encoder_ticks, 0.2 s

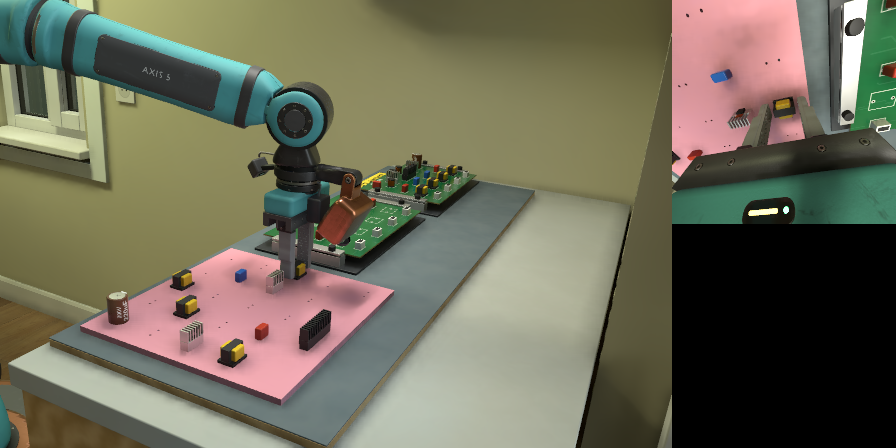R joints -12 2 102 0 76 21, 659 127 38, 0 0 -100, 15 99 0, 37. Camera 975 -674 409, -29 90 -33, 95 32 5
1911,2071,3208,2048,2911,2284,37

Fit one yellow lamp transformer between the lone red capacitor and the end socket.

1912,2071,3208,2047,2912,2284,0
